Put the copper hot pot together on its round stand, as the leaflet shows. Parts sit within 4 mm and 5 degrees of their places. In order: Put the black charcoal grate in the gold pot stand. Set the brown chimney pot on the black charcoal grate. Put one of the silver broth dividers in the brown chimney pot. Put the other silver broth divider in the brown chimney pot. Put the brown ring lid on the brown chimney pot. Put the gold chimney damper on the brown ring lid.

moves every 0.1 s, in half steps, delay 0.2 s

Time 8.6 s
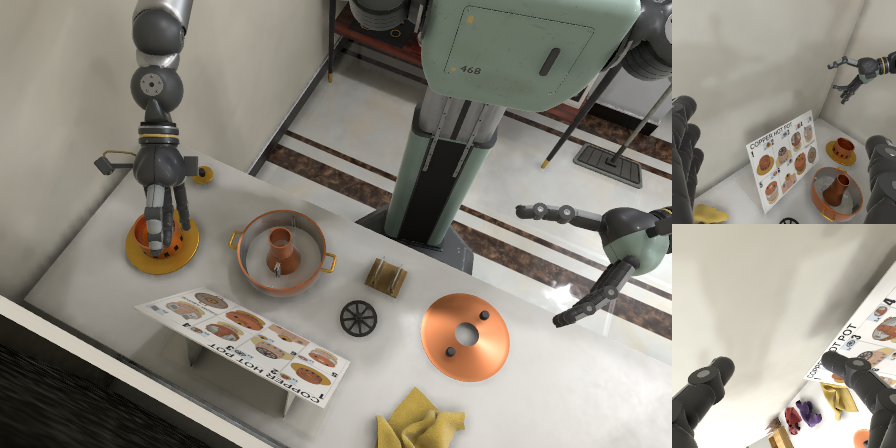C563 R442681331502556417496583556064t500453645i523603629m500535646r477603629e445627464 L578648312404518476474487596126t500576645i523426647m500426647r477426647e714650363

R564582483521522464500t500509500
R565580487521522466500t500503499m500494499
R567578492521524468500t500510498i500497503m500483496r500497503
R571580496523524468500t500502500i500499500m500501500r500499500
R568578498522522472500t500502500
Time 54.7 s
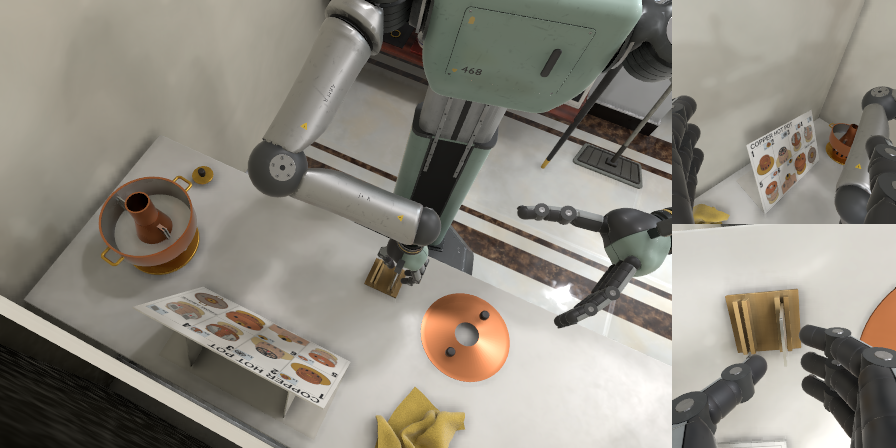C563 R550774360500600500590500455026t500478645i523520647m500521647r477520647e483672365 L578648312404518476474487596126t500576645i523426647m500426647r477426647e714650363

R500534504t500505500i500494500m500495500r500494500
R500526504500498500500t500505500i500494500m500495500r500494500
R500518504t500505500i500494500m500495500r500494500
R498508502t500505500i500494500m500495500r500494500
R498502502t500505500i500494500m500495500r500494500
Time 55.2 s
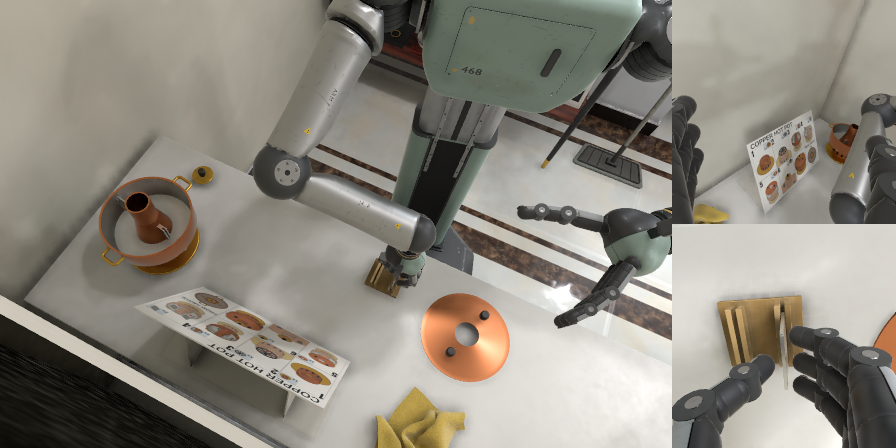C563 R550783361500600500590500457011t500485645i523511647m500513647r477512647e485676367 L578648312404518476474487596126t500576645i523426647m500426647r477426647e714650363

Rt500505500i500494500m500495500r500494500
Rt500505500m500495500
Rt500501500i500498499m500499500r500498499
Rt500505497i500496498m500499499r500497498
Rt500510495i500493497m500497498r500494497
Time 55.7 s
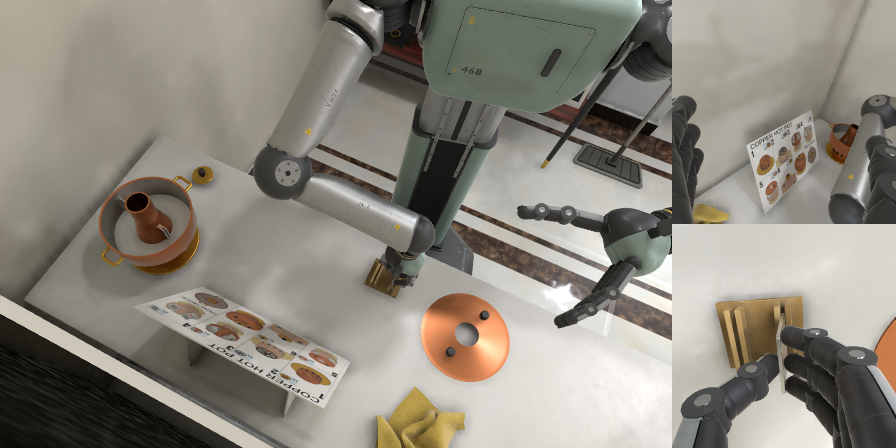C563 R550783361500600500590500457002t500488646i523506648m500507647r477507647e485677367 L578648312404517476474487596126t500576645i523426647m500426647r477426647e714650363

Rt500513493i500492496m500495497r500493496
R500496502t500512494r500493497
R500488502t500512494i500492496m500495498r500492497e499488494
R498478502
R498468502t500512495
R500464502
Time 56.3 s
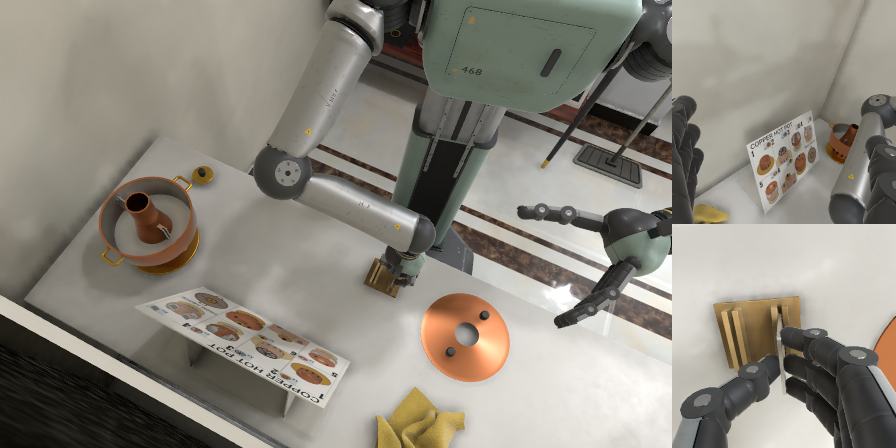C563 R550781361500600500590500457000t500490644i523506647m500506646r477506647e485675366 L578648312404517476474487596126t500576645i523426647m500426647r477426647e714650363

R498466502
R498476502
hold
R498496502
R498498502
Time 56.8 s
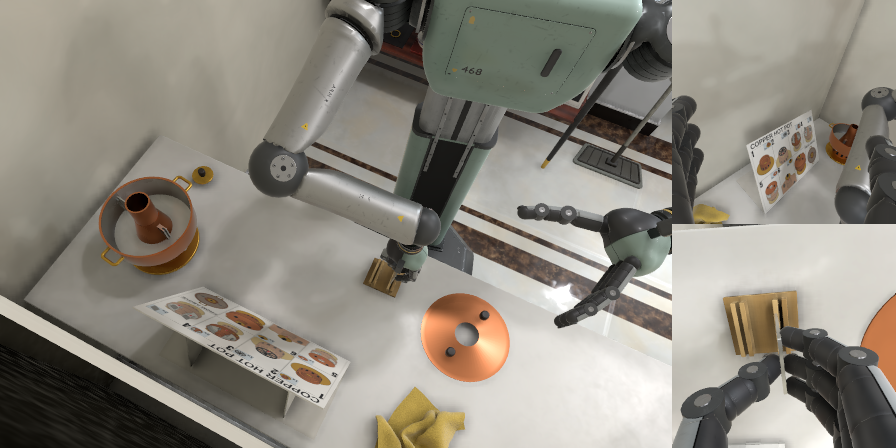C563 R550774361500600500590500457000t500490644i523506647m500506646r477506647e484671365 L578648312404517476474487596126t500576645i523426647m500426647r477426647e714650363

hold
R490496503500498500500
R471492506500492498500
R449486510500486498500
R425480512500480498500e435464533
R408476514500474498500
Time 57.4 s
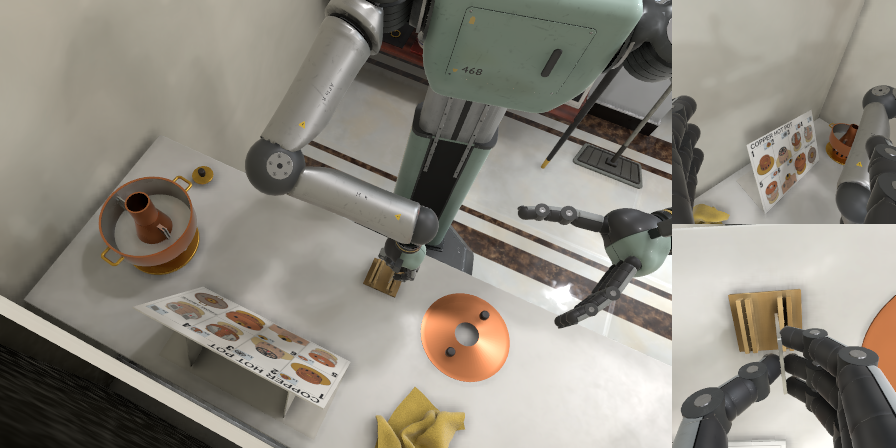C563 R546773361501600500592500461000t500490645i523506647m500506646r477506647e478669368 L579648312404517476474487596126t500576645i523426647m500426647r477426647e714650363

R400472516500472498500
R396468515500470498500
R398468515500470498500
R398468515500470498500e427448584
R396468515500470498500
